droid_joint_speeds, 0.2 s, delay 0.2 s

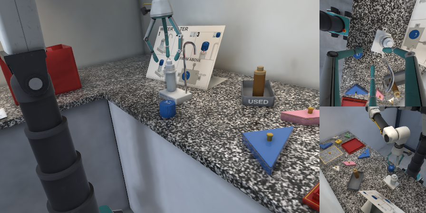R joints 98 32 -105 103 -88 77 -95, 465 -47 193, 3 0 -100, 96 -27 3, 69, tips 0 -41 199, 36 21 199, -35 20 199. Torso joints 484. Base. Camera -76 -712 377, 54 74 -41, 78 -62 -10

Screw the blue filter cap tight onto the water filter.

[-0.04, 0.17, -0.03, 0.20, -0.06, -0.01, -0.62, 0.60, 0.000, 0.000, 0.000, 0.000, 0.000, 0.000, 0.000, 0.000, 0.000, 0.000, 0.000, 0.000, 0.00]
